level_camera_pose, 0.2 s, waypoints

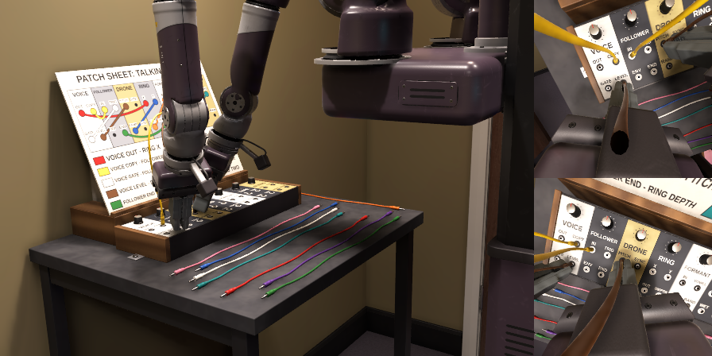R -143 344 1206, -38 92 5, 11 0 99, 6. L -173 344 1097, -15 93 34, 91 0 41, 6. Base. Camera 409, -1 24 97, 100 3 0
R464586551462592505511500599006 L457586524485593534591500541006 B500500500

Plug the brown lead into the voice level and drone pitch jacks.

R464586551462592505511500599000 L457586524485593534591500541000
